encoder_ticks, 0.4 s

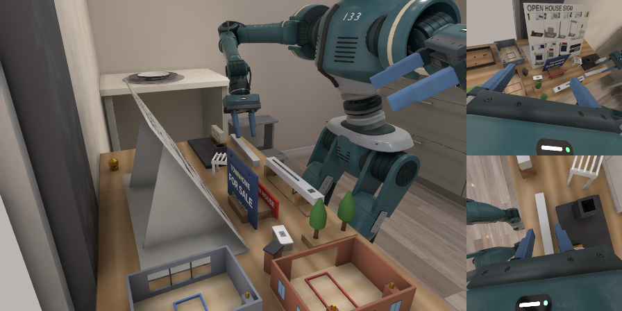R joints 90 50 -112 125 -99 41 -13, 359 -74 70, 6 52 -85, 100 -6 4, 40. L joints -21 56 64 118 -75 86 -23, 356 431 302, 69 -48 -54, -55 -84 3, 110. Torso joints 437. Base. Camera 722 765 394, -33 -86 -40, -93 36 -1
3067,2617,778,3472,923,2517,1902,40,1809,2689,2777,3393,1190,3030,1785,110,437,0,0,2048

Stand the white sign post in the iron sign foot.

3039,2605,774,3445,938,2501,1900,40,1809,2689,2777,3393,1190,3030,1785,110,437,0,0,2048
